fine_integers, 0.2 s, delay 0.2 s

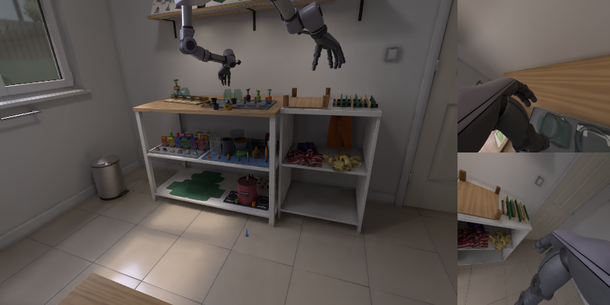R 354 -517 1131, 0 0 -100, 100 0 0, 96, tips 15 -12 123, 26 105 124, 5 106 125, -16 106 122, -40 102 103. L 314 365 997, -1 0 -100, -6 -100 0, 66, tips 15 -6 124, 24 -87 125, 5 -87 125, -11 -40 66, -27 -38 59. Base. Camera -526 -1335 1206, 40 83 -37, 89 -46 -6
35417,-51746,113056,22204,22215,-8,9600,1501,-1206,12306,2592,10543,12444,500,10634,12532,-1610,10619,12174,-3972,10202,10318,31394,36533,99744,31402,-914,-112,6618,1490,-598,12447,2414,-8684,12519,500,-8747,12548,-1132,-4016,6579,-2705,-3763,5948,0,0,0

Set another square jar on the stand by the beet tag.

35398,-51704,113032,22212,22225,-3,9600,1499,-1201,12307,2592,10539,12445,500,10631,12533,-1610,10615,12175,-3972,10200,10320,31860,35898,99751,31363,-1326,-61,6627,1493,-572,12447,2369,-8706,12517,500,-8764,12550,-1149,-4014,6589,-2737,-3776,5889,-21,-10,-4
